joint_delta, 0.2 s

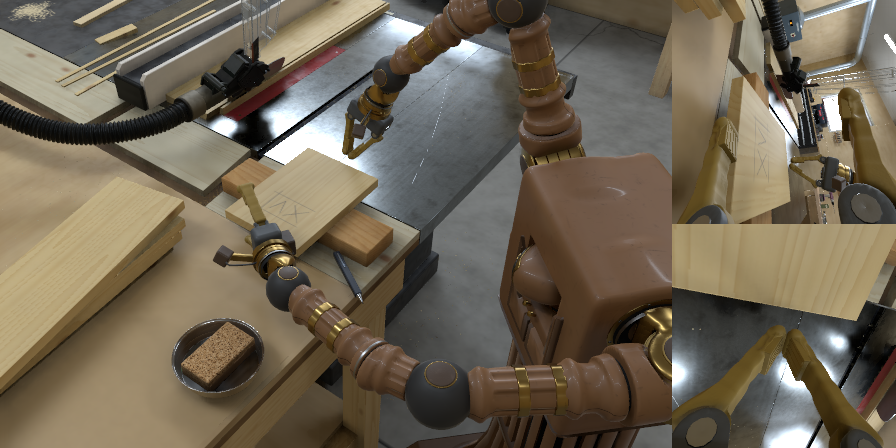R joints 167 7 -35 123 21 -22 -100, 382 -459 936, 34 -14 -93, 66 -66 34, 0. L joints 89 1 89 57 -6 -18 4, 601 -222 988, 26 -96 -7, 2 -6 100, 100. Torso joints 262. Camera 562 746 1833, -9 -73 -67, -99 13 -1

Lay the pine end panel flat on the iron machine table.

R480511521506507532506500 L477469508465497498478500
